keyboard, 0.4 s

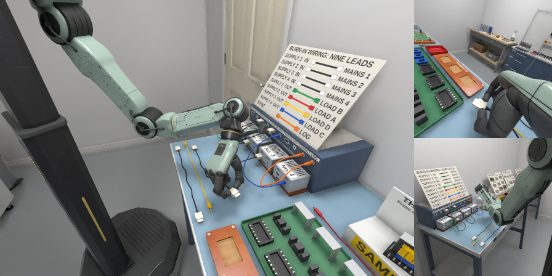R 60 477 437, 23 94 -26, -74 0 -67, 8, tips 22 37 128, 24 74 131, 8 54 76, -14 51 68. Base. Camera 547, -2 53 85, 100 4 0

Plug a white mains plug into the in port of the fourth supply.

> d28 r19 w28 q16 x8 thumb -1 -7 4 index -2 7 5 middle 0 1 -1 ring 0 1 -1
